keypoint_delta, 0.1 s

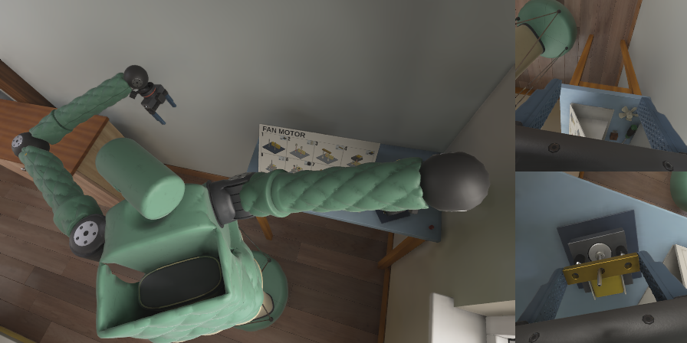R 414 1184 449, 0 100 -1, -97 0 -25, 83. L -542 913 826, 19 98 -7, 36 0 93, 90. Base. Camera 1296, -13 87 48, 99 15 0

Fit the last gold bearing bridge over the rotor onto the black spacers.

R499503501494499500505499498 L501500500499500500499500500 B500500500
